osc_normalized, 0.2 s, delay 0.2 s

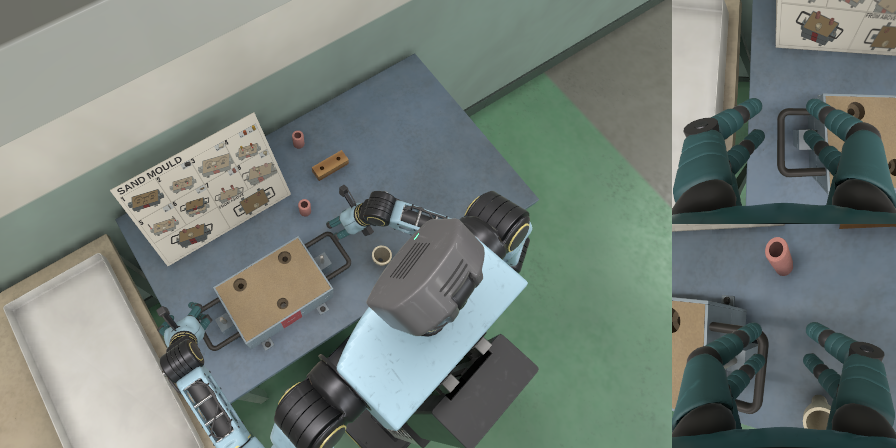R 386 -156 973, 40 17 -90, -8 -97 -22, 42, tips 19 -29 131, 19 29 131, -19 29 131, -19 -29 131. L 464 308 1046, 55 -21 -81, -22 -97 10, 42, tips 19 29 131, 19 -29 131, -19 -29 131, -19 29 131. Base. Camera 45 209 2324, 24 -25 -94, -71 -71 0

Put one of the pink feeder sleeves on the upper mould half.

[0.030, -0.027, 0.001, -0.037, -0.066, 0.006, 0.24, 0.000, 0.000, 0.000, 0.000, 0.000, 0.000, 0.000, 0.000, 0.000, 0.000, 0.000, 0.000, 0.016, -0.013, 0.055, 0.014, -0.113, 0.025, 0.25, 0.000, 0.000, 0.000, 0.000, 0.000, 0.000, 0.000, 0.000, 0.000, 0.000, 0.000, 0.000, 0.000, 0.000, 0.000]
